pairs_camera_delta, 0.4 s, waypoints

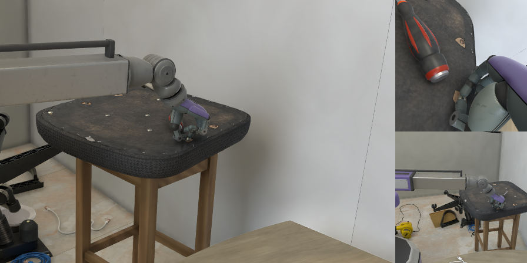R -25 26 1607, -6 94 34, 80 -15 58, 0, tips 17 38 103, 19 57 103, 7 34 80, -8 30 73, -17 32 65. Camera 783, 7 -93 -35

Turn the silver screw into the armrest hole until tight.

position x=-2 y=+3 z=+2 rotation rx=+6.8 ry=+50.8 rz=+20.7 thumb thumb_x=+1 thumb_y=+2 thumb_z=-1 index index_x=+0 index_y=-4 index_z=-2 middle middle_x=+0 middle_y=+0 middle_z=+0 ring ring_x=+0 ring_y=+0 ring_z=-1 little little_x=+1 little_y=+0 little_z=+0
